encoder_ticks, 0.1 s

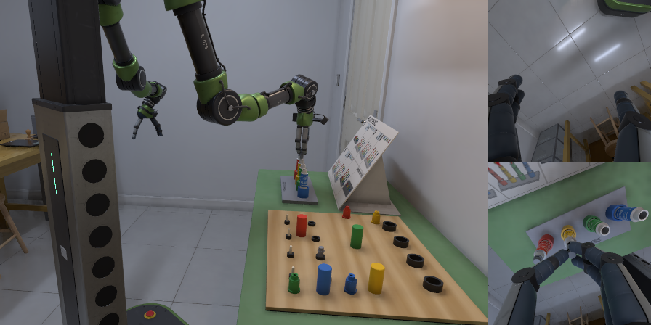R joints 8 13 91 18 -73 149, 594 -264 150, -6 -2 -100, -92 -38 6, 1, tips 0 -10 145, 12 8 147, -12 9 147. L joints 41 32 53 -28 -115 -46, 442 593 98, 0 0 -100, -100 0 0, 126, tips 0 75 145, 12 -74 147, -12 -74 147. Torso joints 765. Base. Camera -451 -983 433, 69 68 -26, 70 -71 2
2140,2197,3086,2258,1222,3743,1,0,-10,145,12,8,147,-12,9,147,2513,2413,2652,1735,741,1526,126,0,75,145,12,-74,147,-12,-74,147,765,0,0,2048

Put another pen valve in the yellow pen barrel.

2135,2194,3088,2244,1228,3743,0,0,-5,144,12,4,146,-12,4,145,2512,2413,2652,1735,741,1526,126,0,75,145,12,-74,147,-12,-74,147,765,0,0,2048
